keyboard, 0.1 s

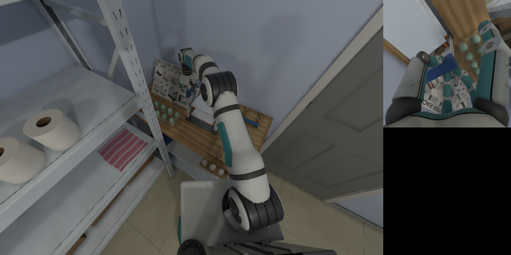R -19 668 743, 3 100 0, -84 2 55, 24, tips 0 -22 146, 89 -29 145, 11 15 146, -11 15 146, -96 -32 143. Base. Camera 952, 0 82 57, 100 0 0

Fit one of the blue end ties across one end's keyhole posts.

> f2 x15 thumb 0 1 -1
